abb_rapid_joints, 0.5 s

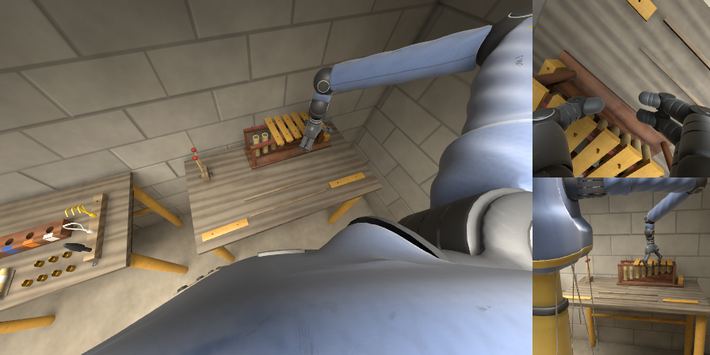R joints 97 56 -122 108 -65 -12 9, 692 -435 206, 9 -10 -99, -66 74 -13, 50, tips 0 -37 160, 15 35 162, -15 35 162. Torso joints 912. Base. Head -16 58. Camera 123 -28 933, 50 -14 -85, -28 -96 0
MoveAbsJ [96.5,56.2,-121.9,108.2,-65.0,-12.4,8.6], vmax, fine, tool0;
g_MoveTo 49.9;
Set_thumb [0.0,-37.3,160.3];
Set_index [15.2,35.1,161.6];
Set_middle [-15.2,35.1,161.7];
Set_torso [912.3];
Set_base [0.0,0.0,0.0];
Set_head [-16.0,58.3];

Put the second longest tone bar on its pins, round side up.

MoveAbsJ [92.1,66.7,-123.3,109.9,-57.7,-15.5,-22.4], vmax, fine, tool0;
g_MoveTo 50.4;
Set_thumb [0.0,-37.9,160.9];
Set_index [15.2,35.4,161.7];
Set_middle [-15.2,35.4,161.8];
Set_torso [906.8];
Set_base [-0.1,-0.1,0.0];
